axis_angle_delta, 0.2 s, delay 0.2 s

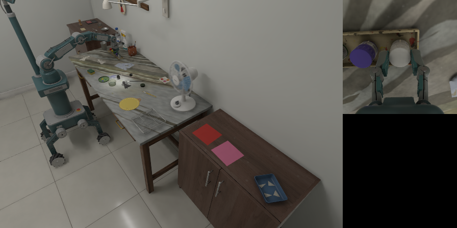R 746 127 42, 23 1 -97, 5 -100 0, 29. Base. Camera -68 -2006 1138, 43 61 -67, 81 -58 0

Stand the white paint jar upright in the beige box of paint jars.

position: 0.0 -0.1 -0.2; rotation: -0.86 0.10 -0.49 0.1; gripper: 4.2
base: 0.0 0.0 0.0
